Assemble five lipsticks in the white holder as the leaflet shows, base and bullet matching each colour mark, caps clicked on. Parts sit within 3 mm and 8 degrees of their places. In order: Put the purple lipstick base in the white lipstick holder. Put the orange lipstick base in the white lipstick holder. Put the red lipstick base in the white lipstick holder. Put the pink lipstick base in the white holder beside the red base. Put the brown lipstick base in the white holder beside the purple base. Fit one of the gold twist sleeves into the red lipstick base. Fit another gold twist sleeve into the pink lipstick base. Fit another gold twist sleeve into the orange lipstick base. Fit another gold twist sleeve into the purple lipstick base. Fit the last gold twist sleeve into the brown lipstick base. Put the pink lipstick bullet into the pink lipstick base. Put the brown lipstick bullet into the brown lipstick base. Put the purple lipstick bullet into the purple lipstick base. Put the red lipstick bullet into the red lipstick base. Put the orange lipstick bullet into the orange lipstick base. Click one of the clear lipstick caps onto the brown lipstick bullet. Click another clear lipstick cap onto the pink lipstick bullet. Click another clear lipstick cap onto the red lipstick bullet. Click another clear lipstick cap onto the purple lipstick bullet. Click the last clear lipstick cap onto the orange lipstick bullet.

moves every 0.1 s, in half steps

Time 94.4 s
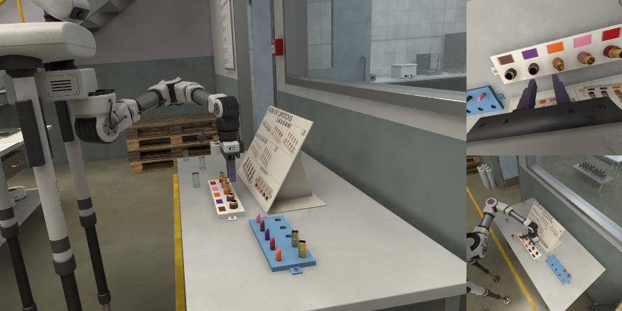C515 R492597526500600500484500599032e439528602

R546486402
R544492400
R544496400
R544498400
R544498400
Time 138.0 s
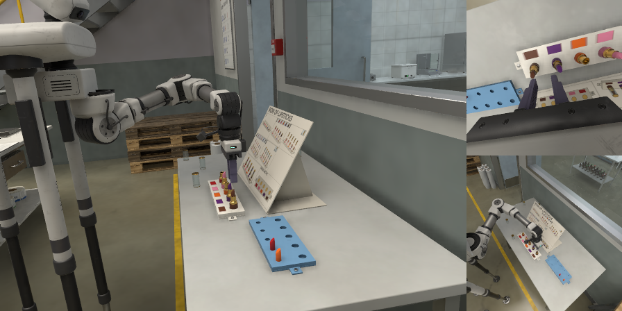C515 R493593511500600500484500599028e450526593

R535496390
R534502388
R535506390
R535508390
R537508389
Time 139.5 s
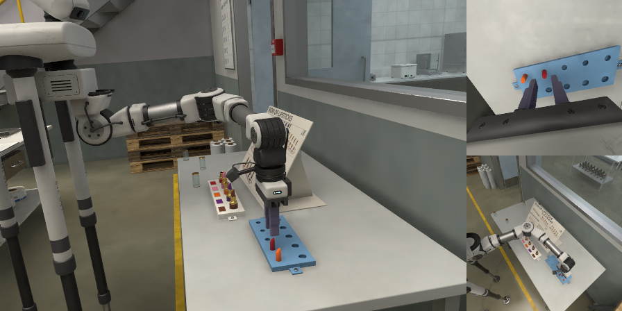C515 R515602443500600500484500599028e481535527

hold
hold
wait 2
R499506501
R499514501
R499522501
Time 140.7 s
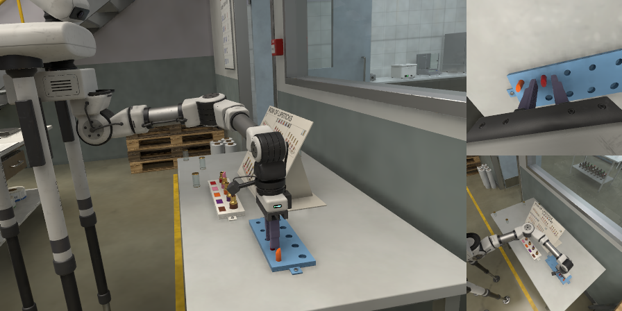C515 R514611443500600500484500599028e481540527

hold
hold
R500500500500500500481
hold
hold
hold
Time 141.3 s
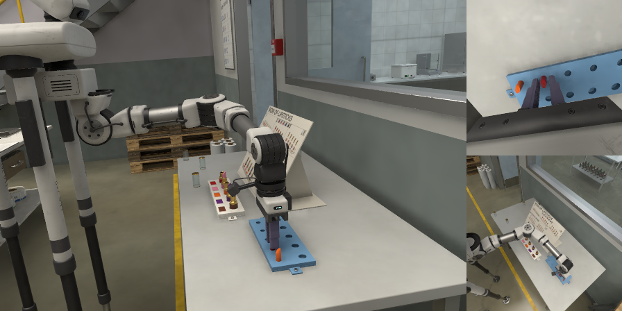C515 R515611443500600500484500599020e481540527

hold
hold
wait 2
R500484500
R498468504
R493452522
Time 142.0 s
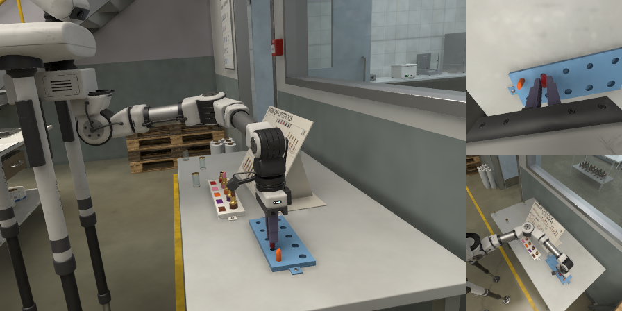C515 R514607444500600500484500599011e481538528

R488444546
R482448576
R476460595
R472470606
R471476610501500501500
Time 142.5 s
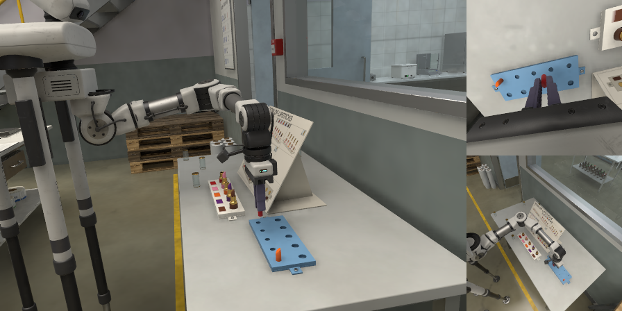C515 R509596463501600500484500599011e478530549

R470482613
R470488613
R470488613501500501500
R469488612
R469488612
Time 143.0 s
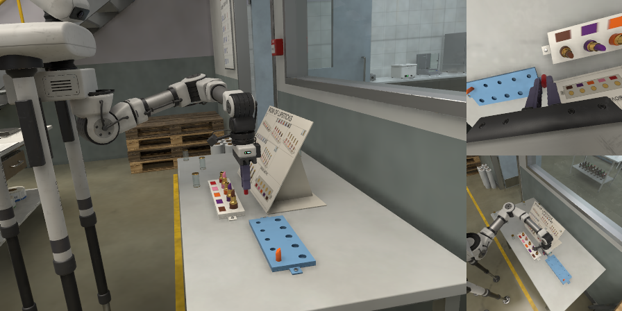C515 R501592495500600500484500599011e465526576

R470490613501500501500
R470490613
R469488612
R471488610501500501500
R472488612
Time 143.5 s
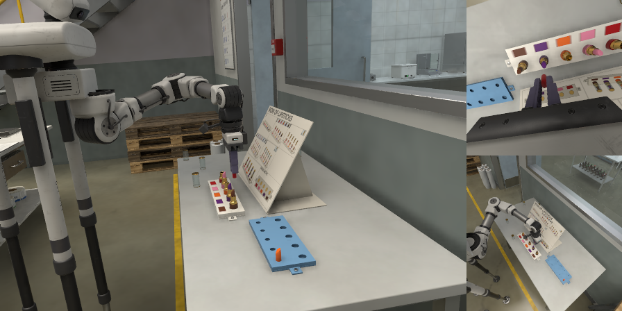C515 R493589524500600501484499599011e444525598

R472488612
R469490612
R469494612501500501500
R469498612e406502537
R471508608e409506531
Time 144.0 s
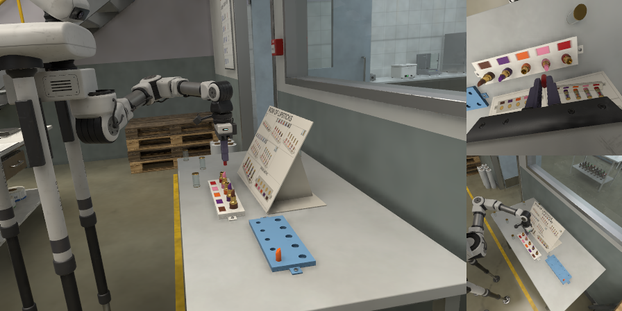C515 R486587554499600501484499599011e419526611

R472518601
R479530575
R488538546503500500500
R496536520
R500526506
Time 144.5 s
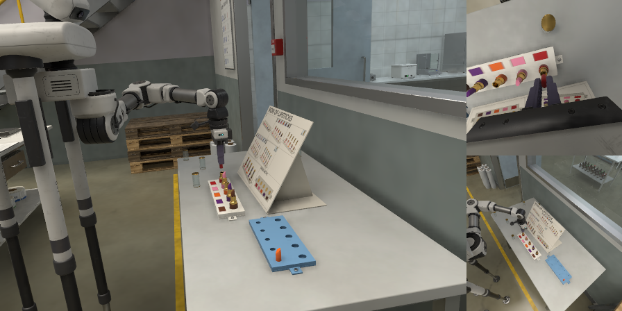C515 R482595568499600502484498599011e405530615

R500514500
hold
hold
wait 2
R501502499
R501508499
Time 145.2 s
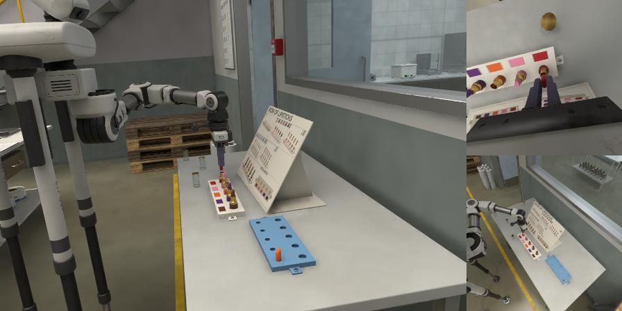C515 R482597568499600502484498599011e406531615

R501514499
R500520500
R500522500
R500522500
R501516499
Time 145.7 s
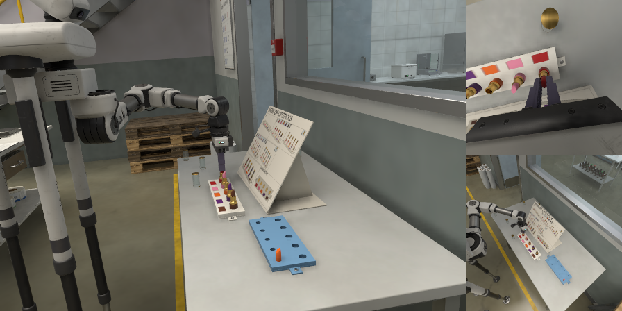C515 R482602568499600502484498599011e406533616

R500510500
hold
hold
hold
R500500500500500500517
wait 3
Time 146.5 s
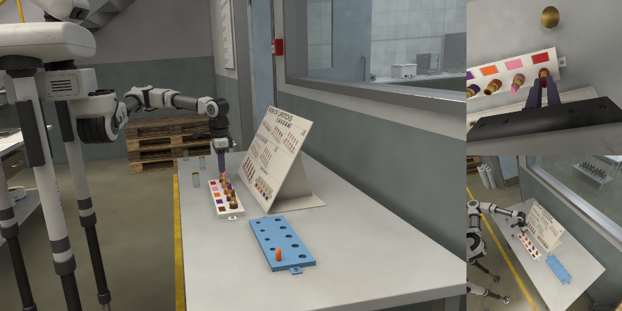C515 R482603567499600502484498599011e406534616

hold
hold
hold
hold
R500480500
R502462496
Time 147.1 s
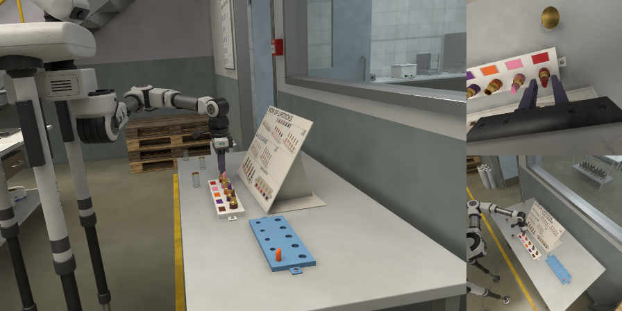C515 R482601567499600502484498599028e406533616

R507454480
R512460457
R519472429
R526484404
R529492390
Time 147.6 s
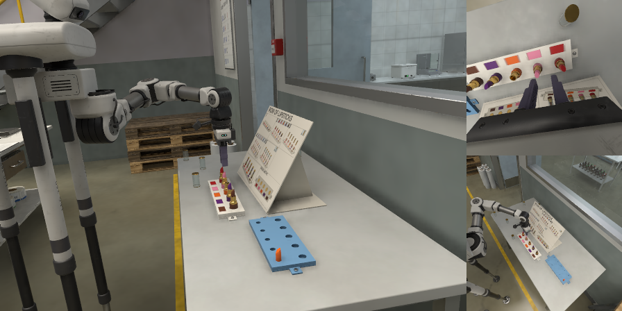C515 R485593557499600502484498599028e417528612

R528498388
R528502388
R529502390497500500500
R529504390
R529506390
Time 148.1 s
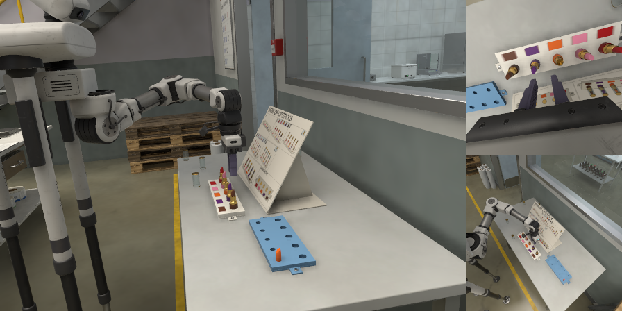C515 R492593527499600502484498599028e443527599

R528506388
R528504388
R529504390499500499500
R529504390
R529504390
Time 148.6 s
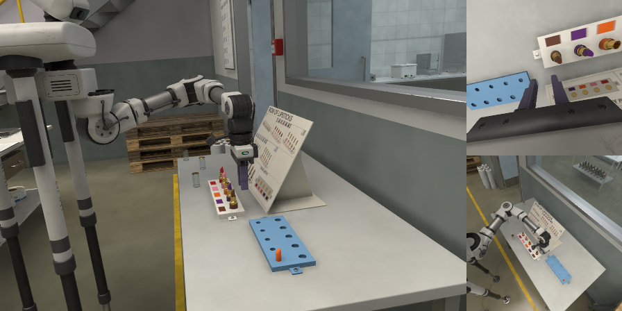C515 R501594495499600502484498599028e464527578

R528504388
R528504388499500499500
R529504390
R529504390
R529506390
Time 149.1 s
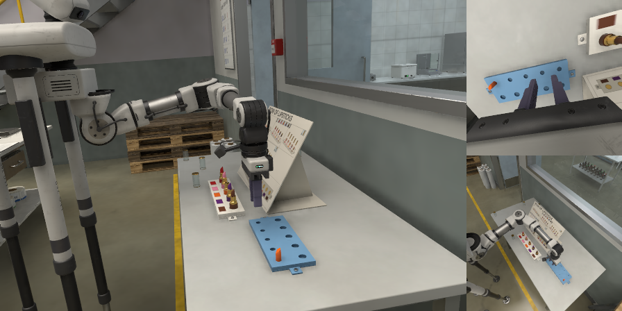C515 R508595466499600501484499599028e477530551

R528508391499500499500
R528508391
R528510394
R528514399
R521518422
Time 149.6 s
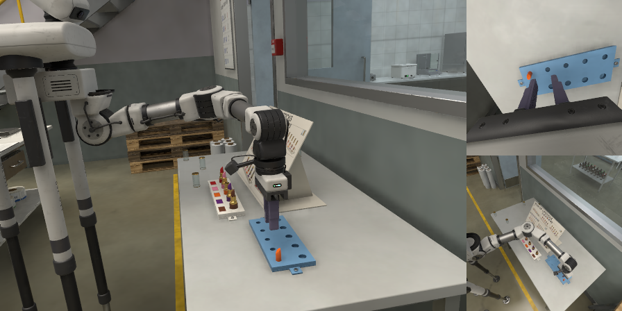C515 R515598438499600501484499599028e481534522

R517522447
R510522475
R503522492
R503514500499500499500
hold
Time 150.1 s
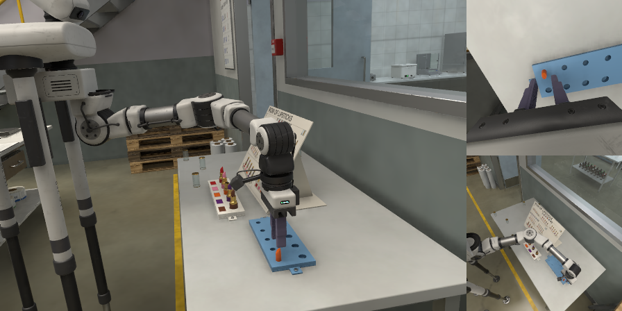C515 R517603431500600501484499599028e480538514

hold
hold
hold
R499506501
R499514501
R499522501
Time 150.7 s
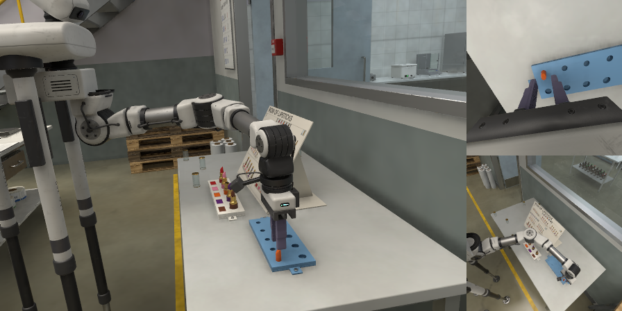C515 R517604431500600501484499599028e480538514

R499524499
R499526499
R500526500
R501520501
R500512500
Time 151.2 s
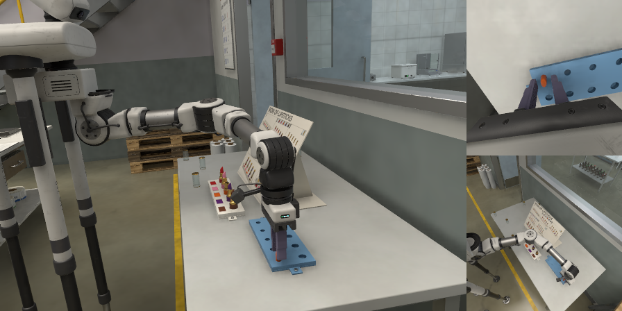C515 R517611431500600501484499599028e480542514

hold
hold
R500500500500500500481
hold
hold
hold
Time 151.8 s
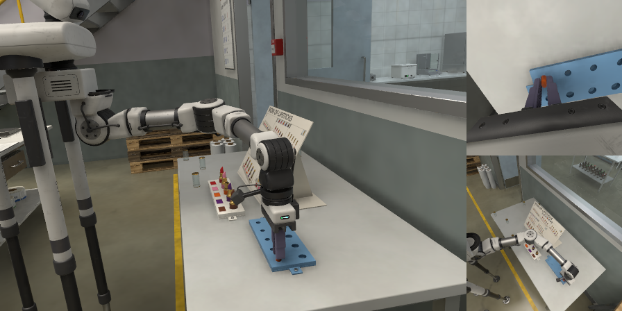C515 R517611431500600501484499599012e480542514

hold
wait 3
R500486500
R498472504
R495460524
R488456549
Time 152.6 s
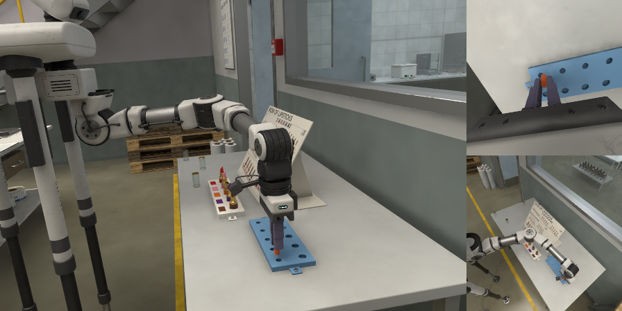C515 R516605434500600500484500599011e481539516

R479458575
R473466592
R471472602
R471476605
R471480605
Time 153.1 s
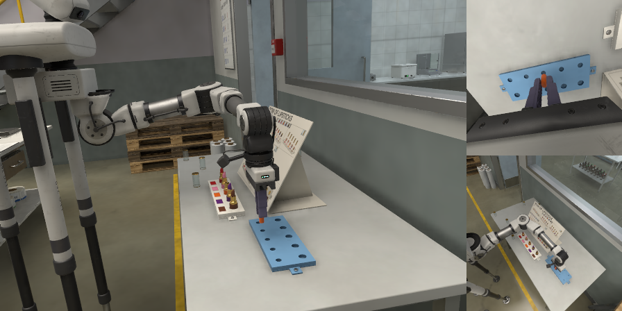C515 R510598456501600500484500599011e479532542

R471482605
R469484606
R469484606
R469482606
R469482606
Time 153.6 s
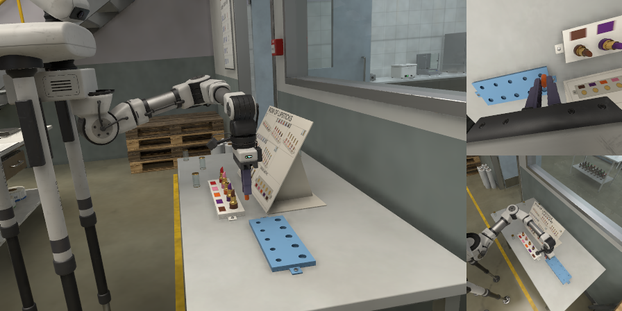C515 R501593486500600500484500599011e469527569

R471484605
R471484605
R469484606
R469486606
R471490608
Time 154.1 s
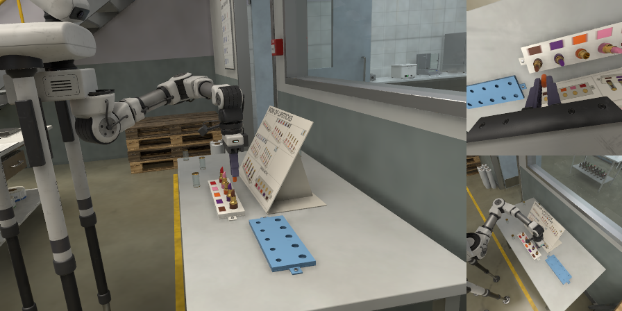C515 R493588514500600500484500599011e451525592

R471494605
R471504602
R473516592
R481528566
R490534539
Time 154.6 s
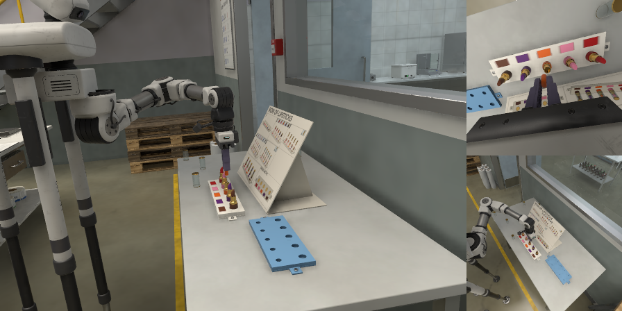C515 R487592536500600500484500599011e431528607

R496532517
R500526506
hold
R500504500
hold
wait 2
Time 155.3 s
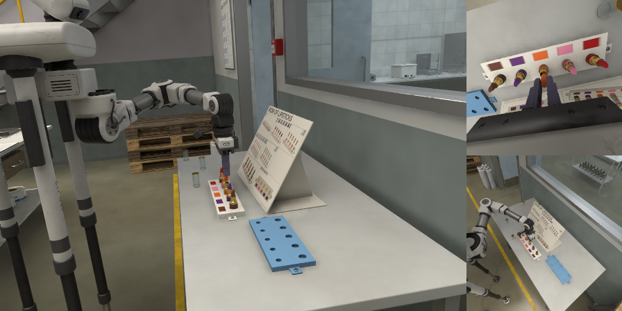C515 R487596537500600500484500599011e430530608

R499504499
R499510499
R499516499
R500520500
R500522500
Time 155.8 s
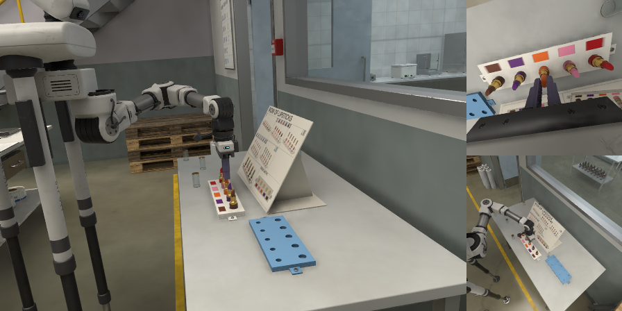C515 R487600537500600500484500599011e430532608

R500522500
R500516500
R500510500
hold
R500502500
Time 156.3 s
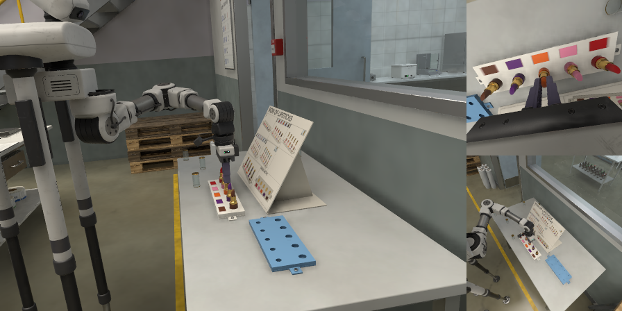C515 R487603537500600500484500599011e430533608

hold
hold
R500502500500500500533
hold
hold
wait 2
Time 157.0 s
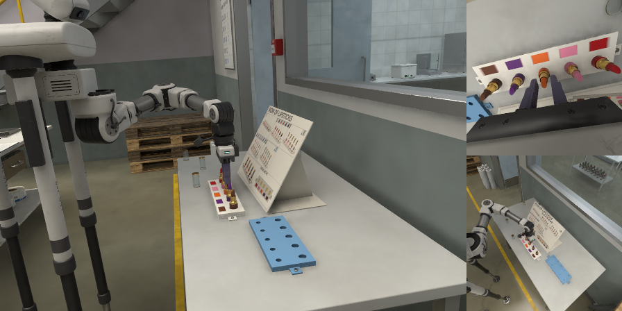C515 R487603537500600500484500599033e430533608

hold
hold
hold
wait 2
R500482500
R500464500
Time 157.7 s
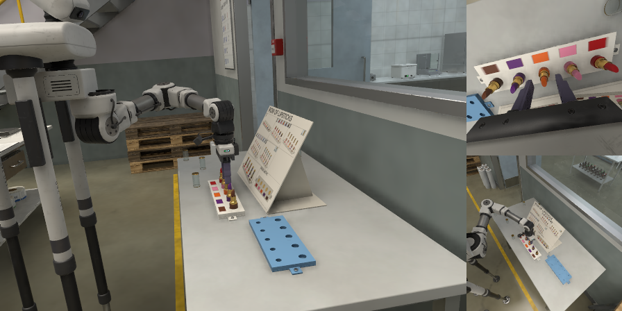C515 R487602537500600500484500599044e430533608

R494452505
R485448516
R466456537
R449470557
R437488571
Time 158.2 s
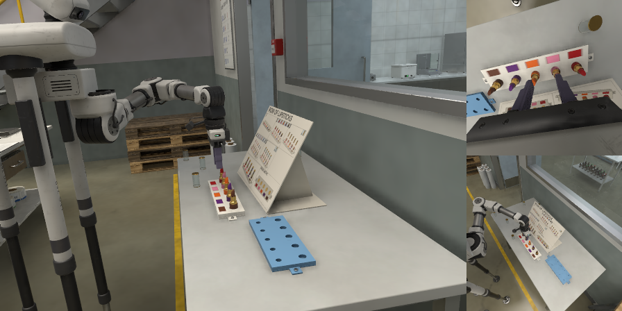C515 R479590546500600500484500599044e419528612

R433502575
R431512576
R431518576
R434522570
R442524564
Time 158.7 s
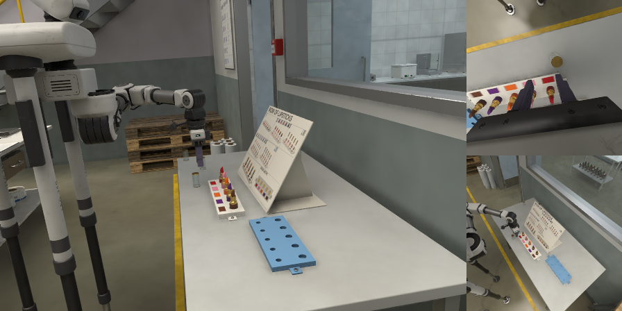C515 R461594565500600500484500599044e389532617

R458526546
R475528529
R488526514
R497520506
R500512500
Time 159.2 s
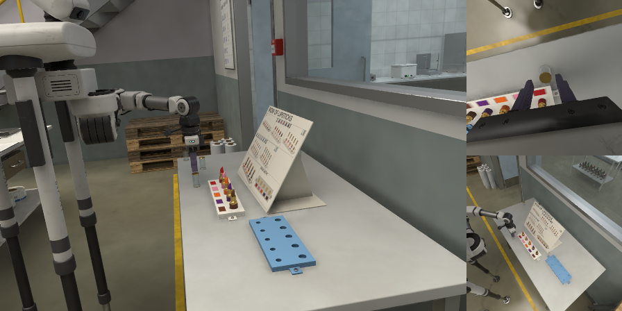C515 R457600571500600500484500599044e378536616

hold
hold
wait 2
R503506503
R504512507
R504518504
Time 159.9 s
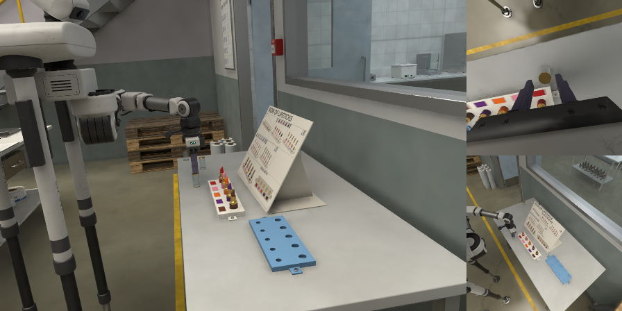C515 R457602571500600500484500599044e378537616

R501520501
R500522500
R500524500
R500524500
R500522500
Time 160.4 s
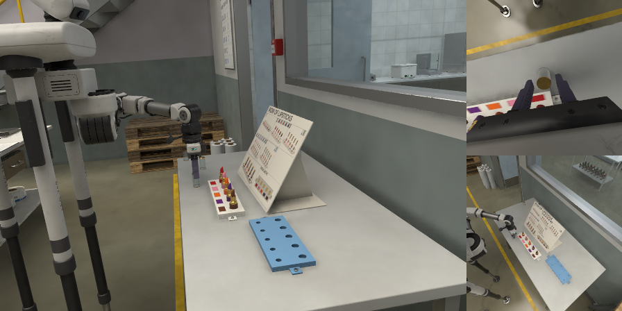C515 R457607572500600500484500599044e379539617

R500514500
R500510500
hold
hold
R500500500500500500460
R500500500500500500460
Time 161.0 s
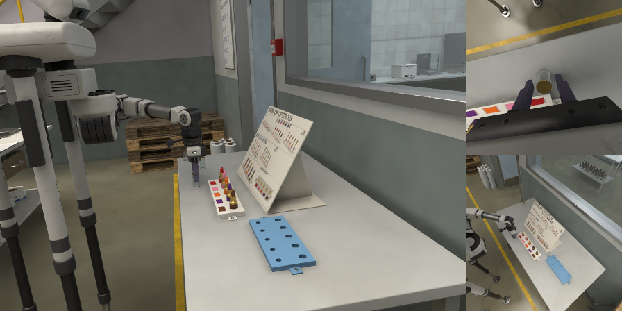C515 R457610572500600500484500599044e379540617

R500500500500500500460
hold
R500500500500500500464
hold
hold
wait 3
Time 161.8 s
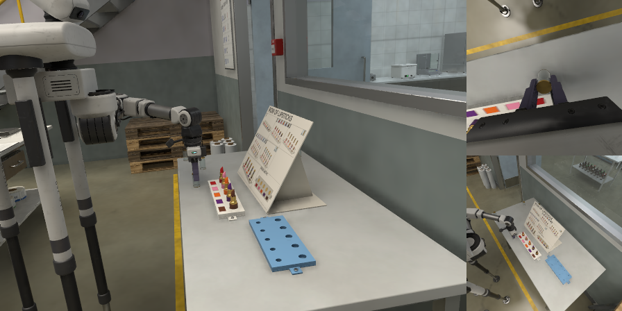C515 R457610572500600500484500599026e379541617

R506484489
R514468474
R528458448
R540458426
R548458413
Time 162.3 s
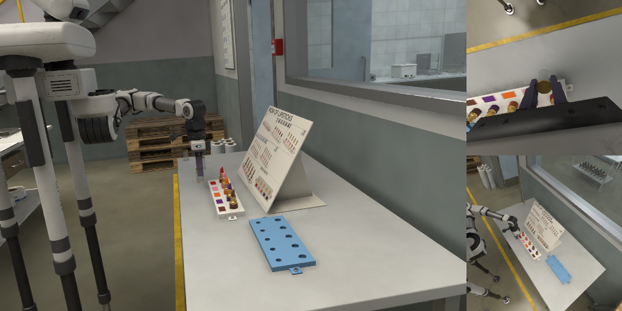C515 R464601559500600501484499599026e391536617

R550460409
R550462406
R551466405
R551466405
R550466406
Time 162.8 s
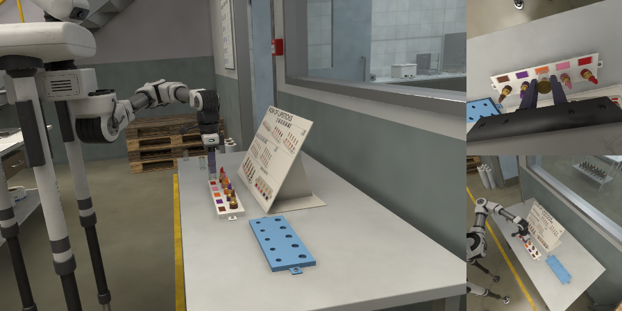C515 R477592535500600501484499599026e422530611

R550468406
R551472405
R551476408
R547484414
R536498432
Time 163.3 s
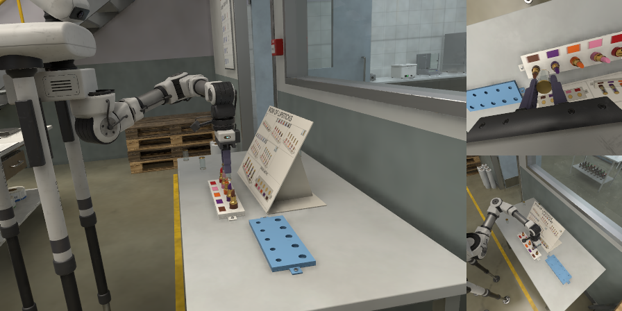C515 R489586511499600501484499599026e448525595

R525512453
R514520477
R506520492
R501512499
hold
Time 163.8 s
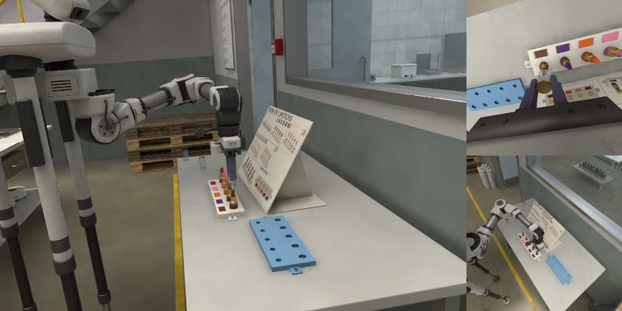C515 R492589507500600500484500599026e454526589

hold
R499500501
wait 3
R500504500
R501508499
R501516499
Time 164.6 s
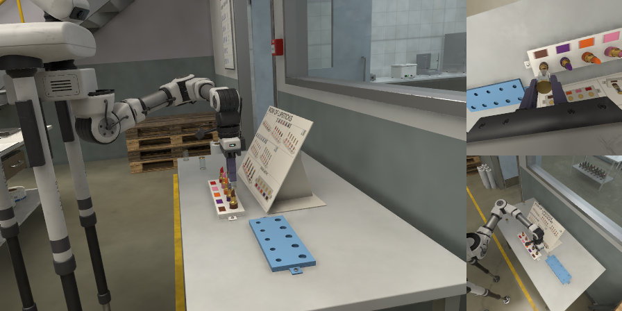C515 R492591507500600500484500599026e454527590

R500522500
R500526500
R500528500
R500528500
R500526500
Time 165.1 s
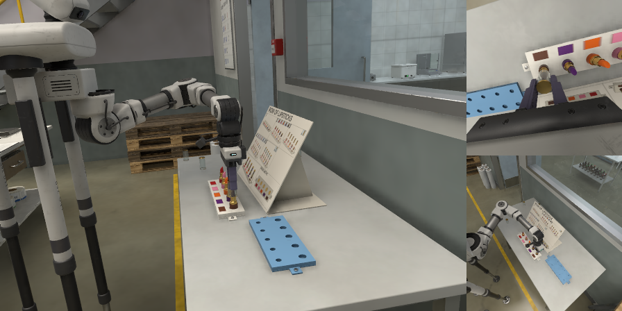C515 R492598507500600500484500599026e455530590

R500526500
R500526500
R500520500
R500512500
hold
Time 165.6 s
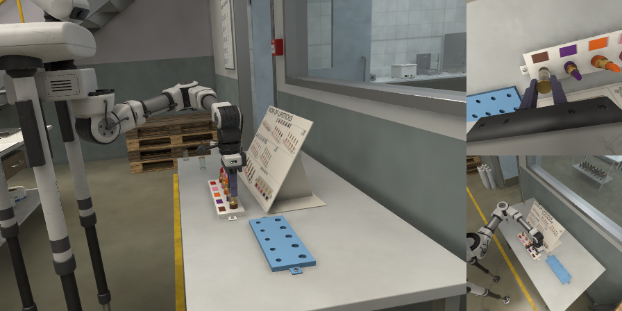C515 R492602507500600500484500599026e455532590

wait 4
R500506500
R500512500
R500514500
R500518500
R501520501
R501520501
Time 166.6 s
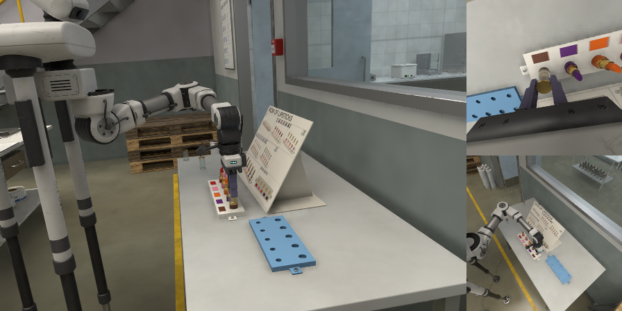C515 R492603507500600500484500599026e456533589

hold
R500518503
R500510503
R499500501
R500494500
R500490500
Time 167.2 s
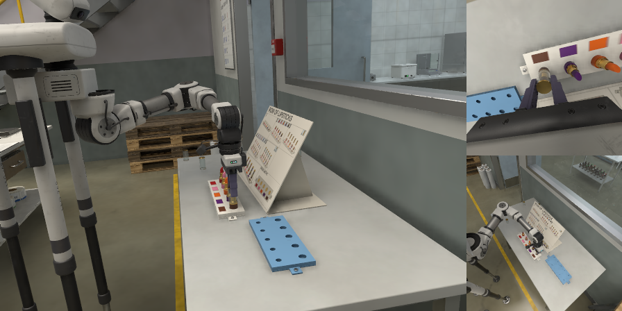C515 R492602507500600500484500599026e455532590

R500490500
hold
hold
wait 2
R500506500
R500510500
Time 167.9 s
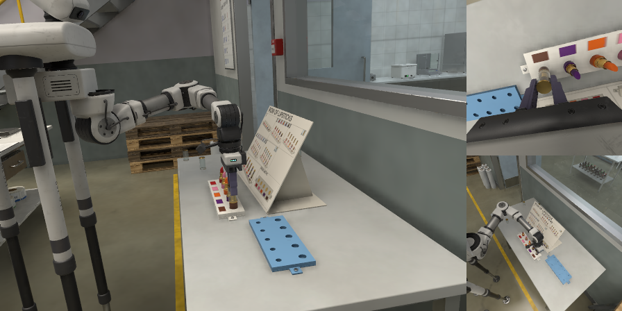C515 R492601507500600500484500599026e455532590

R500508500
R500504500500500500519
hold
hold
hold
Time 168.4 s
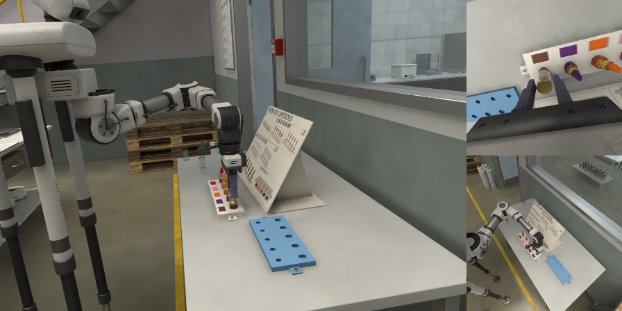C515 R492603507500600500484500599035e455532590

hold
hold
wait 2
R500482500
R500462503
R497452511500498500500
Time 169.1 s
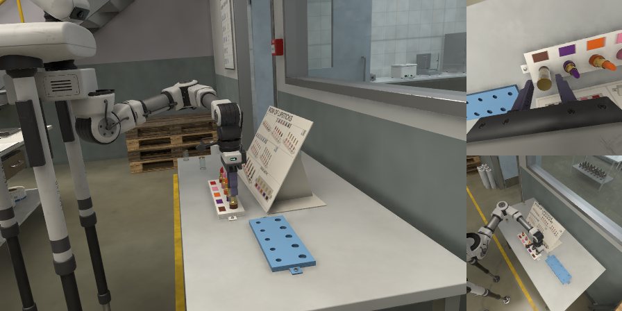C515 R492599507500600500484500599045e455531590

R493454525500496500500
R483464556500494500500
R476476584500492500500
R471488602500492500500
R468494607500492500500
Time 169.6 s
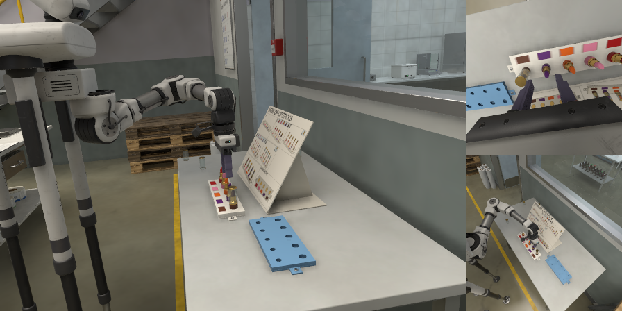C515 R488591520500600500479500598045e440527601

R466500609500492500500
R466502609501492501500
R468504610501492501500
R469504609501490501500
R468506607500490500500
